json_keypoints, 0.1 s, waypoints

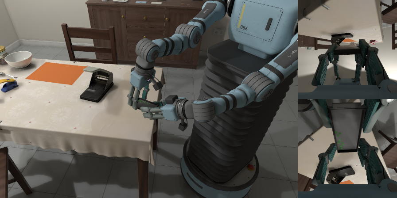R 561 -142 145, 5 -18 -98, 98 20 2, 54. L 547 -77 139, 20 -86 -47, 98 22 0, 55. Camera 925 398 666, -48 -62 -62, -80 61 1
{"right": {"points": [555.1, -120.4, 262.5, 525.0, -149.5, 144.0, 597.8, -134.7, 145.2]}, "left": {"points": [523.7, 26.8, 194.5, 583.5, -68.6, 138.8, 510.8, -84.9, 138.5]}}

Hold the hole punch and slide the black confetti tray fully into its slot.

{"right": {"points": [555.2, -121.3, 262.4, 528.3, -149.6, 143.8, 595.7, -135.6, 145.2]}, "left": {"points": [522.7, 27.1, 195.2, 579.9, -68.7, 139.2, 513.0, -84.2, 139.4]}}
